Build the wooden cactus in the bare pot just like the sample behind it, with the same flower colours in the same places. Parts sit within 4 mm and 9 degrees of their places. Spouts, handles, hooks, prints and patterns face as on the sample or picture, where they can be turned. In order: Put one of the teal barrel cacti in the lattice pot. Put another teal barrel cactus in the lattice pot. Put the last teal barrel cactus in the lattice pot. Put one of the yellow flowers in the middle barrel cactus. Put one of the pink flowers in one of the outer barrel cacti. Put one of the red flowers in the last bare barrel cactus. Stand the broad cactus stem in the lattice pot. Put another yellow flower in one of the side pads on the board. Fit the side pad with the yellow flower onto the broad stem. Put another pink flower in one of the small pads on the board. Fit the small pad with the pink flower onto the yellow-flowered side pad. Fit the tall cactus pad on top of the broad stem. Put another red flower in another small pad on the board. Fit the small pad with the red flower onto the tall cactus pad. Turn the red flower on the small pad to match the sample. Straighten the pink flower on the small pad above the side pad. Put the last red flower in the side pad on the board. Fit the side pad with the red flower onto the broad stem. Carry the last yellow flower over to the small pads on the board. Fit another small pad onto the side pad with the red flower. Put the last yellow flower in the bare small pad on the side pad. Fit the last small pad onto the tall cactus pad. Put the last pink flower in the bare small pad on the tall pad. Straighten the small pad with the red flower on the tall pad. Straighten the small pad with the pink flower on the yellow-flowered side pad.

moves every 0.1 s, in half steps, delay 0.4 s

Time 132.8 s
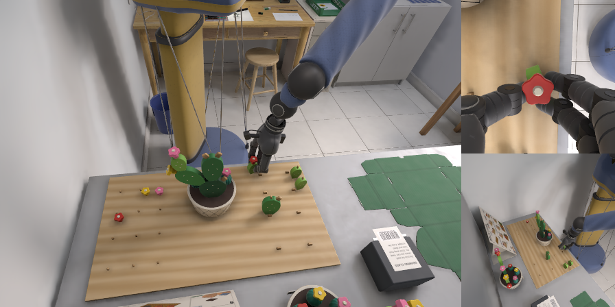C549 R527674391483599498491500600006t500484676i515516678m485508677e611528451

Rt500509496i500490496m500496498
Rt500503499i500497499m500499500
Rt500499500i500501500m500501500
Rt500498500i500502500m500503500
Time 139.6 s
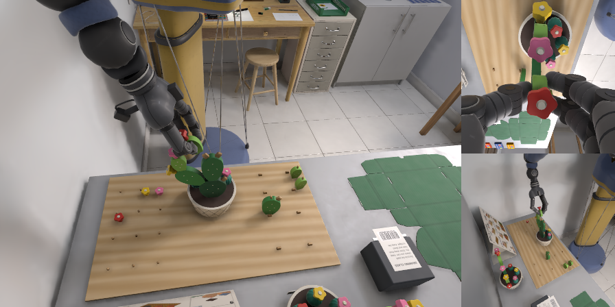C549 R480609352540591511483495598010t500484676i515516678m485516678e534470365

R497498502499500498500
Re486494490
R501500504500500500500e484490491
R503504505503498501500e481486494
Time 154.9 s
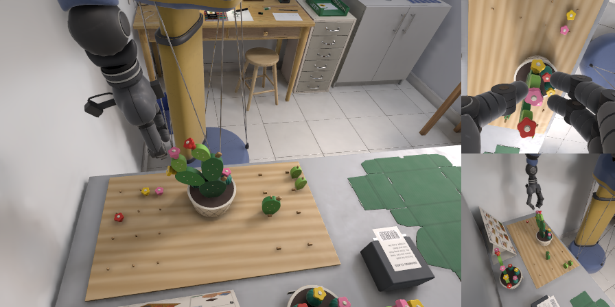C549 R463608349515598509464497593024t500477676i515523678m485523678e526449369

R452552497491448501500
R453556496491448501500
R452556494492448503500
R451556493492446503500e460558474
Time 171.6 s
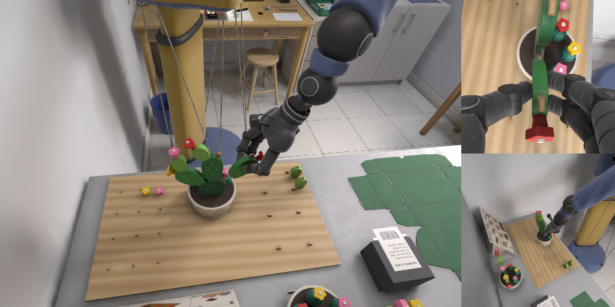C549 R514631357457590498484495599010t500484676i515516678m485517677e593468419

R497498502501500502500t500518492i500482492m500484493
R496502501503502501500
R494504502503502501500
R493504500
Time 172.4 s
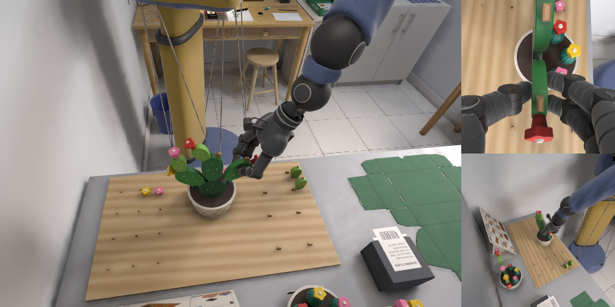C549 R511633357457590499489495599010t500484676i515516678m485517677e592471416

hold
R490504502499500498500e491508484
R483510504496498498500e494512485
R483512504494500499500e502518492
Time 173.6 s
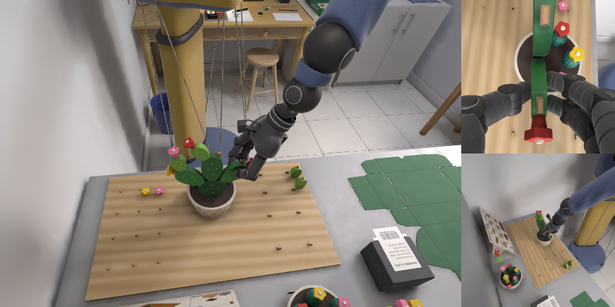C549 R509636357457590496488498599010t500484676i515515677m485517677e592474415

R499496506497502499500
hold
hold
hold
Rt500510496i500492497m500492497
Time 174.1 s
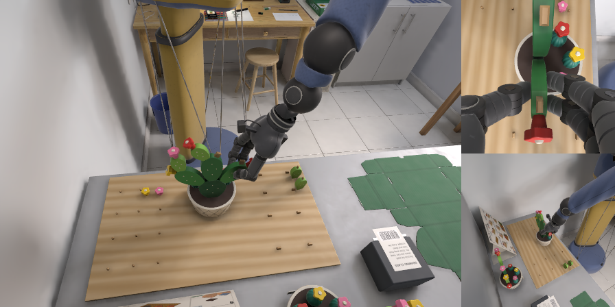C549 R509636356457590496489499599010t500484676i515515677m485517677e592474415

R499496503t500501500i500499500m500499500
Rt500499500i500501500m500501500
Rt500498500i500502500m500502500
R498496501t500497499i500503499m500503499
R499490503t500491500i500509500m500508500
R506470505t500491500m500508500
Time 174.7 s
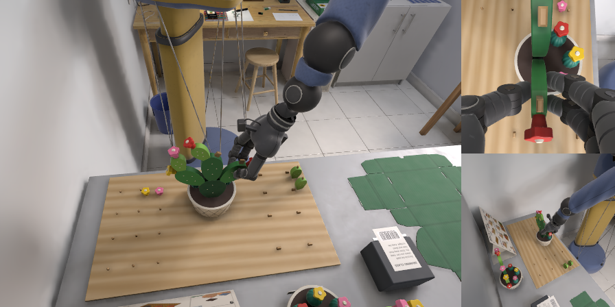C549 R509636357457590496489499599013t500482676i515517678m485518678e592473415

R516446509m500505501
R518420512502496496500t500498500e492432527
R513402518505492494500e483414529
R482402523506488491500e473414517
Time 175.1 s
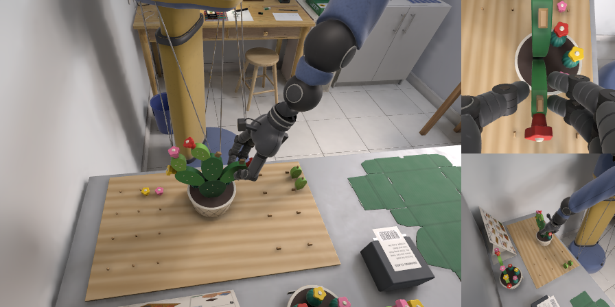C549 R509635357457590496490499599025t500476676i515522678m485523677e592473415

R453414528506486491500e465426502
R425442535508486490500
R409466541508486490500
R403494546506486491500e454492437
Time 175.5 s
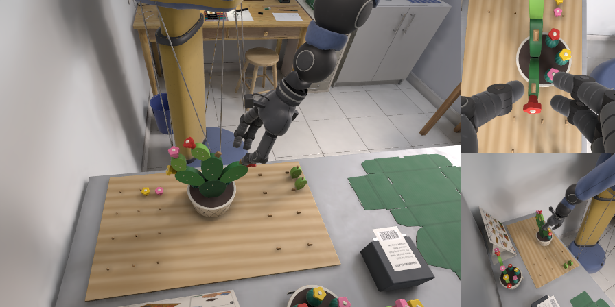C549 R512618359460592496485498599032t500472676i515526678m485527678e591458422

R403514546506486491500e449510419
R404532545506486491500e443530403
R406544541505486489500
R412554534505486489500
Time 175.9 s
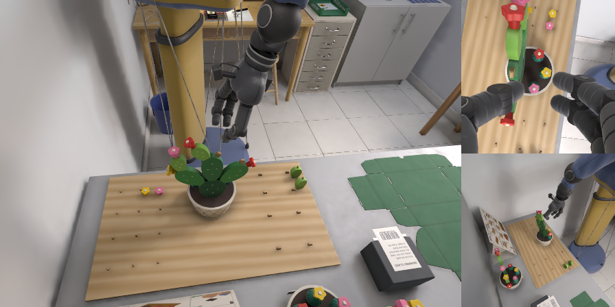C549 R499608366467594497476495597032t500472676i515526678m485527678e583445420

R411560530505486489500
R415566518505486489500e402568383
R421570509503486491500e393570392
R426576498502486489500
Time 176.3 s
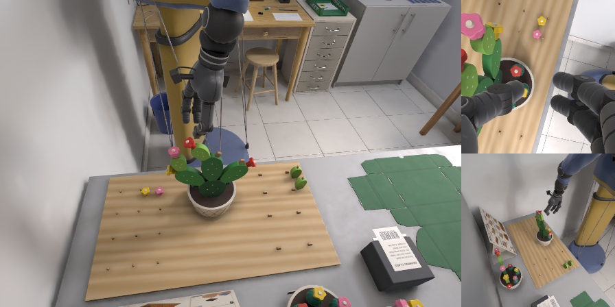C549 R479614375475597497465493593032t500472676i515526678m485527678e570449400

R430578487502486489500
R435580477502484489500
R442582472502484489500
R443582467502486489500
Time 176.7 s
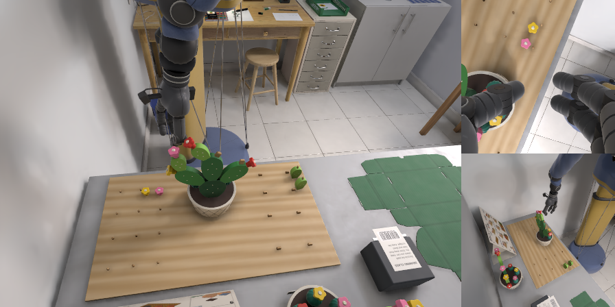C549 R460631378483599499453493588032t500472676i515526678m485527678e551463376

R449580462502486489500
R454580461500486490500e394560459
R459576465500486490500
R472560478500490493500
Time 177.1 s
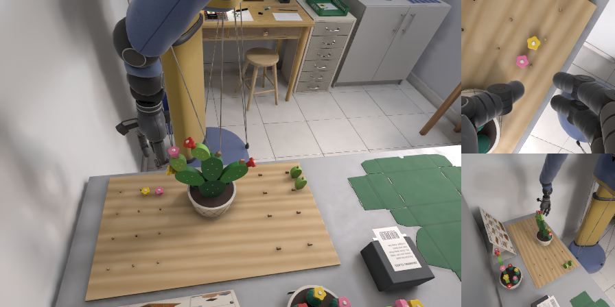C549 R447650372492600500443496582032t500472676i515526678m485527678e528479359

R486544490
R498522497499498498500
hold
R498496504497500499500
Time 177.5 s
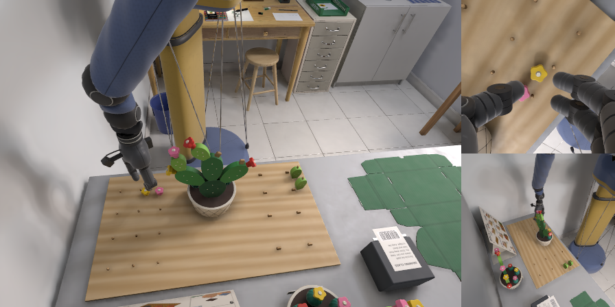C549 R438667364499600501435499576032t500472676i515526678m485527678e506492350

hold
hold
R499510503t500503500i500497500m500496500
R502522503t500504499i500496499m500496499
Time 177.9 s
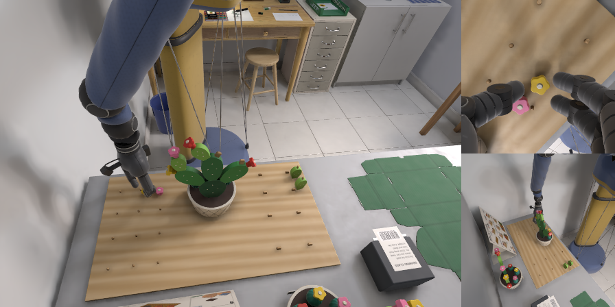C549 R438672363501600501434500575032t500472676i515526678m485527678e500496349

R502524503t500502500i500497500m500497500
R499518503t500505499i500496499m500496499
R499510503t500511497i500492498m500492498
Rt500501500i500499500m500499500
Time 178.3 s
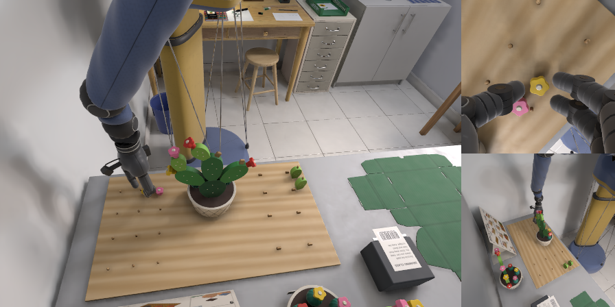C549 R437673363501600500434501575029t500474676i515525678m485525678e499497349

Rt500496502i500503501m500503501
Rt500494502
hold
Rt500504500i500496500m500496500
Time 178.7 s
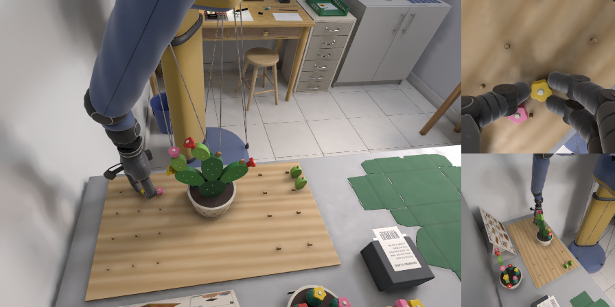C549 R438677363501600500434501575016t500481675i515519677m485520677e496499348

hold
Rt500505500
Rt500505500i500496500m500496500
Rt500499500i500499500m500496500
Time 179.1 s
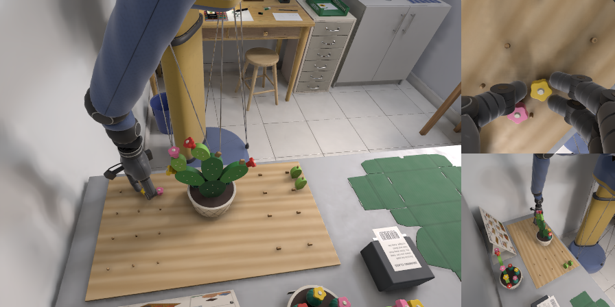C549 R438677363501600500434501575025t500475677i515523678m485523678e496499348

Rt500505498i500496499m500496499
Rt500513494i500491496m500491496
Rt500521491i500485494m500486494
Rt500520491m500486494
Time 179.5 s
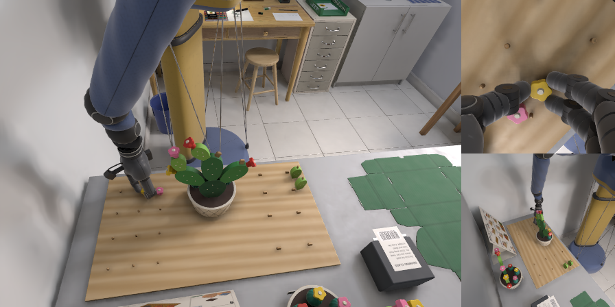C549 R438677363501600500434501575016t500480677i515519678m485519678e496499348

Ri500485495m500485494
hold
Ri500485494
hold
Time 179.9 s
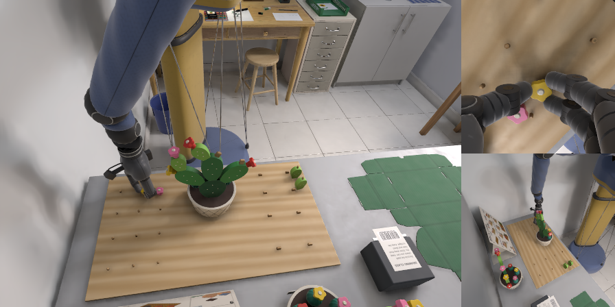C549 R438677363501600500434501575013t500482676i515517677m485517678e496499348

R501488504
R508466512
R520446525500498500500
R543440548
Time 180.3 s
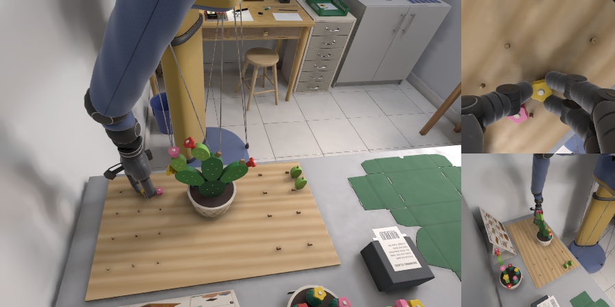C549 R438677363501600500434501575013t500482676i515517678m485517678e496499348

R562444564500496500500
R573452571501496502500
R583460567503496501500e570462524
R590466559e573460527
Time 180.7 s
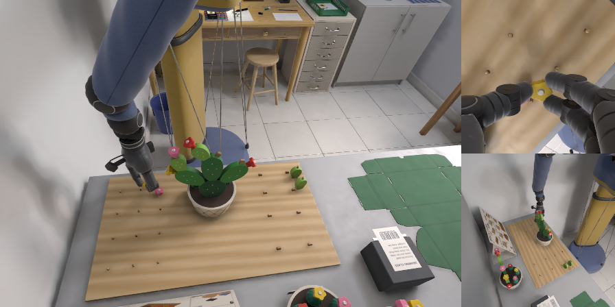C549 R440671366501600500434500575013t500482676i515517677m485517678e502495349

R596472550502496499500e579466533
R602478539e585468538
R608484530501496502500e588470546
R612490522e591470551
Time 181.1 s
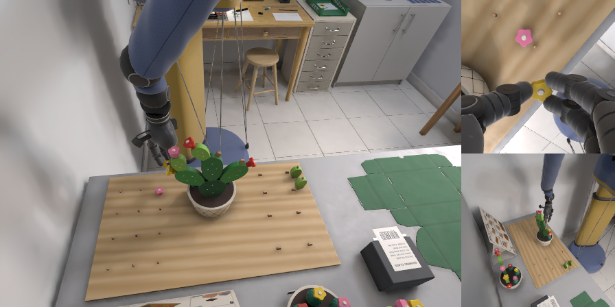C549 R457660381500600500432500573013t500482676i515517677m485517678e517487354

R614494513503496501500e586476554
R612496507e582474555
R613500502502496499500e578476556
R612500500e574480558
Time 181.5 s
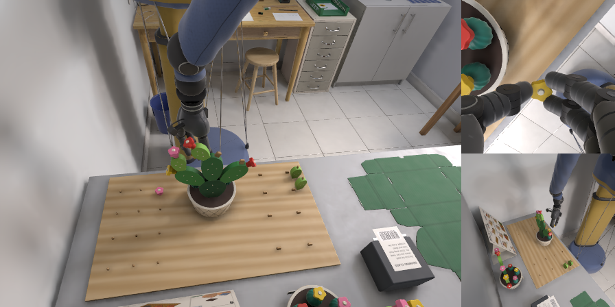C549 R480656388499600501430499571013t500482676i515517677m485517678e535479363

R610500497500496500500e570480559
R605500497e578490567
R603500497500496500500e595506585
R604498499503496501500e603516599
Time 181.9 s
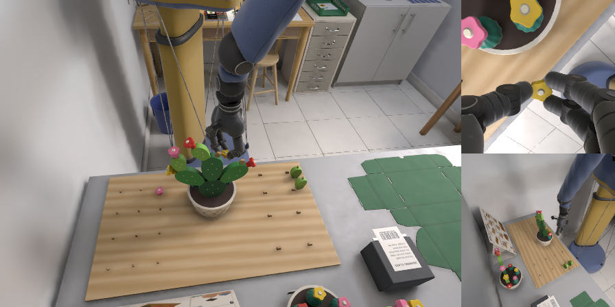C549 R504656389499600502428498569013t500482676i515517677m485517678e554473375

R611496498503496501500e597514605
R611494498500496500500e581512599
R610492501e569508593
R608494501502496499500e557510582
